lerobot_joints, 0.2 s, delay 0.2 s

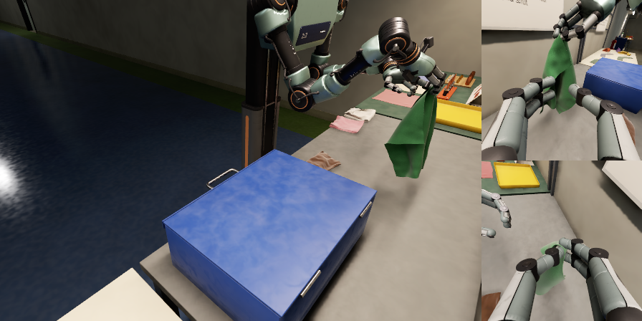R joints 25 -6 113 35 -101 34, 573 -62 1193, 44 64 -63, 90 -36 26, 0, tips 0 -1 144, 12 4 146, -12 4 146. L joints -11 1 123 65 -62 33, 480 55 1136, 58 -80 -17, -81 -59 0, 20, tips 0 19 145, 12 -18 147, -12 -18 146. Torso joints 855. Base. Camera 698 -1059 1458, -56 63 -54, 75 67 0
{"right_j1.pos": 25.0, "right_j2.pos": -6.2, "right_j3.pos": 112.8, "right_j4.pos": 34.6, "right_j5.pos": -101.0, "right_j6.pos": 34.3, "right_grip.pos": 0, "right_thumb_x.pos": 0.0, "right_thumb_y.pos": -0.7, "right_thumb_z.pos": 144.5, "right_index_x.pos": 11.5, "right_index_y.pos": 4.0, "right_index_z.pos": 146.4, "right_middle_x.pos": -11.5, "right_middle_y.pos": 3.8, "right_middle_z.pos": 146.3, "left_j1.pos": -10.8, "left_j2.pos": 1.2, "left_j3.pos": 123.5, "left_j4.pos": 65.3, "left_j5.pos": -61.6, "left_j6.pos": 32.6, "left_grip.pos": 16, "left_thumb_x.pos": 0.0, "left_thumb_y.pos": 19.3, "left_thumb_z.pos": 145.3, "left_index_x.pos": 11.5, "left_index_y.pos": -18.2, "left_index_z.pos": 147.1, "left_middle_x.pos": -11.5, "left_middle_y.pos": -17.8, "left_middle_z.pos": 146.3, "t1.pos": 855.0, "forward.pos": 0.0, "left.pos": 0.0, "turn_left.pos": 0.0}

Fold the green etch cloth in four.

{"right_j1.pos": 21.0, "right_j2.pos": -6.1, "right_j3.pos": 111.3, "right_j4.pos": 34.2, "right_j5.pos": -96.6, "right_j6.pos": 30.9, "right_grip.pos": 0, "right_thumb_x.pos": 0.0, "right_thumb_y.pos": 27.4, "right_thumb_z.pos": 124.1, "right_index_x.pos": 11.5, "right_index_y.pos": -20.0, "right_index_z.pos": 132.3, "right_middle_x.pos": -11.5, "right_middle_y.pos": -19.5, "right_middle_z.pos": 132.5, "left_j1.pos": -12.2, "left_j2.pos": 1.1, "left_j3.pos": 118.3, "left_j4.pos": 68.6, "left_j5.pos": -59.0, "left_j6.pos": 25.5, "left_grip.pos": 16, "left_thumb_x.pos": 0.0, "left_thumb_y.pos": 19.6, "left_thumb_z.pos": 145.6, "left_index_x.pos": 11.5, "left_index_y.pos": -17.7, "left_index_z.pos": 146.5, "left_middle_x.pos": -11.5, "left_middle_y.pos": -18.0, "left_middle_z.pos": 146.3, "t1.pos": 888.3, "forward.pos": 0.0, "left.pos": 0.0, "turn_left.pos": 0.0}
